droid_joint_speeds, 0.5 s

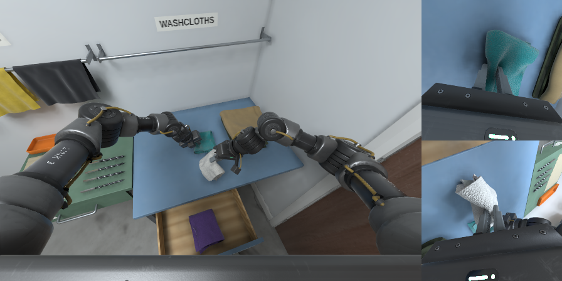R joints 57 26 -67 107 -65 -21 140, 484 -14 941, 13 59 -80, -26 80 54, 8. L joints 77 12 -119 65 -30 -9 -18, 670 81 821, 39 -28 -88, 22 -90 38, 20. Torso joints 813. Base. Head 0 50. Camera 127 0 1504, 64 0 -77, 0 -100 0

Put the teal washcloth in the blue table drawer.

[0.00, 0.00, 0.00, 0.00, 0.00, 0.00, 0.00, 0.96, -0.04, 0.07, 0.04, 0.03, 0.14, 0.02, -0.04, 0.88, 0.000, 0.000, 0.000, 0.000, 0.00, 0.00]
